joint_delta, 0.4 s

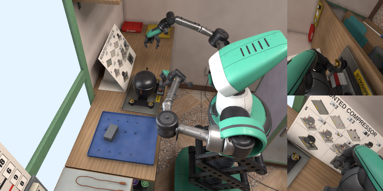R joints 99 93 -66 102 89 -75 9, 484 -476 1040, -1 0 -100, 100 0 -1, 30, tips 15 16 125, 15 78 125, 6 44 74, -10 40 66, -21 39 59. L joints 96 -8 -91 94 48 -58 12, 389 -283 900, 50 -3 -87, 2 100 -2, 11, tips 11 -29 123, 15 -65 125, 6 -45 63, -10 -43 56, -22 -42 51. Torso joints 189. Base. Camera 374 719 1848, 9 -68 -73, -99 -14 0

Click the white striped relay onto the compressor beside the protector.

R501500501502500498501501t500500500i500500500m500500500r500500500l501500500 L507502511501519491488489t507468487i506532486m500500501r500501500l501501501 B500500500
